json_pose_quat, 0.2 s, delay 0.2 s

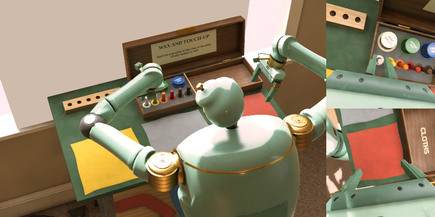R 445 -269 934, 0 34 -94, 100 1 1, 110. L 617 151 874, 42 1 -91, 1 -100 -1, 22. Base. Camera -763 533 2272, 66 -22 -72, -33 -94 -2
{"right": {"position": [0.445, -0.269, 0.934], "rotation": [0.120, -0.692, -0.701, -0.124], "gripper": 0.110}, "left": {"position": [0.617, 0.151, 0.874], "rotation": [0.005, -0.976, -0.004, -0.216], "gripper": 0.022}, "base": [0.000, 0.000, 0.000]}

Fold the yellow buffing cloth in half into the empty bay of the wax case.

{"right": {"position": [0.449, -0.221, 0.928], "rotation": [0.103, -0.708, -0.689, -0.113], "gripper": 0.102}, "left": {"position": [0.614, 0.156, 0.910], "rotation": [0.003, -0.977, 0.033, -0.210], "gripper": 0.027}}
